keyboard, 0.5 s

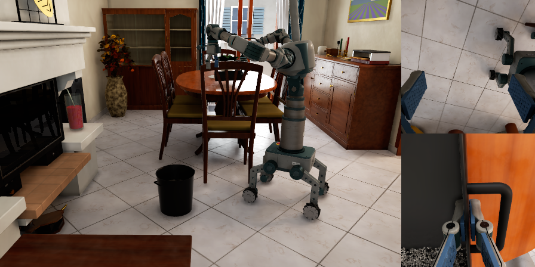R 373 347 2720, 2 100 0, 100 -2 -1, 3. L 72 196 1879, 0 100 0, 50 0 87, 96. Base. Camera 1194, 0 31 95, 100 0 0

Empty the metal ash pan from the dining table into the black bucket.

R> d4 r107 s17 q1 j1 x3
